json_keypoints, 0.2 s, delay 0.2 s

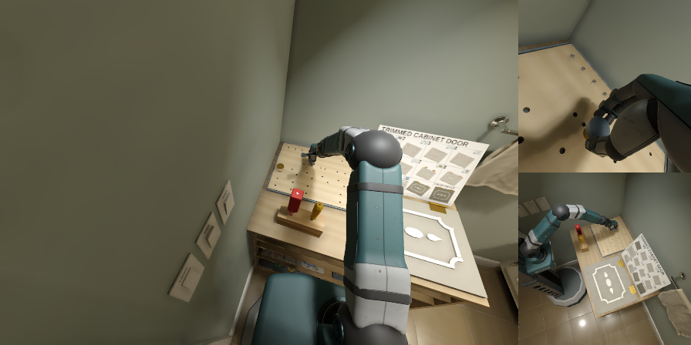R 725 124 81, 1 0 -100, 99 16 1, 26, tips 15 25 125, 24 66 126, 6 66 125. Base. Camera 13 194 816, 60 18 -78, 28 -96 0
{"arm": {"points": [724.9, 123.5, 201.4, 702.9, 120.1, 81.3, 748.1, 127.4, 81.6], "thumb": [15.0, 25.3, 124.5], "index": [23.9, 65.9, 125.7], "middle": [6.3, 66.3, 125.1]}, "base": [0.0, 0.0, 0.000]}

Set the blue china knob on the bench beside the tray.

{"arm": {"points": [658.6, 86.5, 193.4, 642.8, 84.5, 73.5, 673.6, 88.3, 73.4], "thumb": [17.0, 42.3, 120.4], "index": [22.4, 56.0, 122.8], "middle": [6.1, 59.6, 122.9]}, "base": [0.1, 0.0, 0.000]}
